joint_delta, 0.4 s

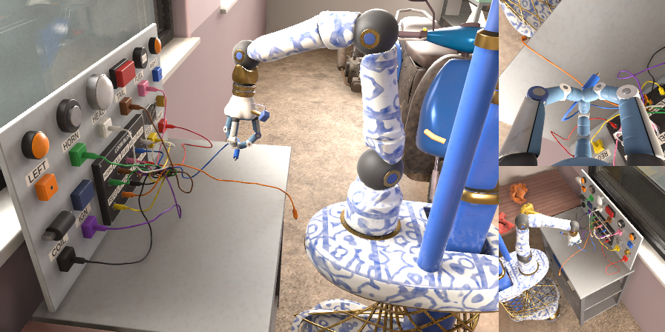R joints -26 5 -46 110 16 67 -44, 431 -67 173, 7 17 -98, 95 29 12, 0, tips 0 -7 133, 8 3 129, -4 7 133. Torso joints 421. Base. Camera 264 972 742, 11 -85 -51, -99 -13 1

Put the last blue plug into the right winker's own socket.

R504483470453396405743505t500515489i487494490m520485480 B500500500
